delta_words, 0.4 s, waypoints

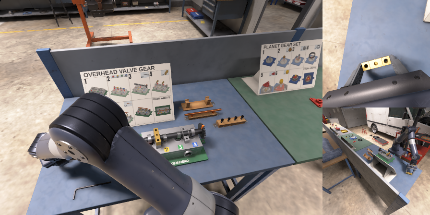R -409 641 317, -23 93 29, 79 1 61, 70. Base. Head -11 46. Camera 666, 0 72 70, 100 0 0

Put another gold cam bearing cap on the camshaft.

R right 103 up 78 away 16 tipnear 6 cw 22 tipright 1 close 10 B500500500
